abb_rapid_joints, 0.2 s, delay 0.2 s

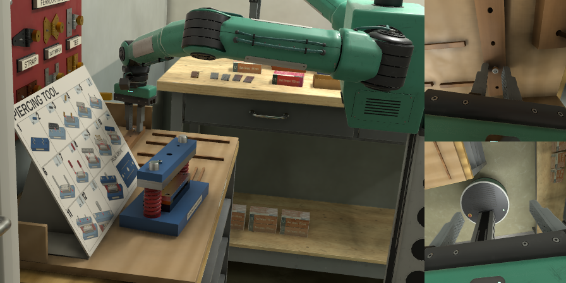R joints 120 51 -86 124 -59 101 -104, 410 -204 341, 0 1 -100, 0 -100 -1, 110. L joints 96 10 -113 66 -75 72 -51, 703 35 51, 0 -1 -100, 97 -23 0, 23. Torso joints 614. Base. Camera 253 1670 566, 13 -94 -31, -99 -16 6
T_ROB_R: MoveAbsJ [119.7,51.3,-85.9,123.5,-59.3,101.2,-103.9], vmax, fine, tool0;
T_ROB_R: g_MoveTo 110.0;
T_ROB_L: MoveAbsJ [96.1,10.5,-113.2,66.1,-74.8,72.3,-51.3], vmax, fine, tool0;
T_ROB_L: g_MoveTo 22.6;
Set_torso [613.5];
Set_base [0.0,0.0,0.0];

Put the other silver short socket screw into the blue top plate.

T_ROB_L: MoveAbsJ [96.0,10.5,-113.2,66.1,-74.8,72.3,-51.3], vmax, fine, tool0;
T_ROB_L: g_MoveTo 0.0;
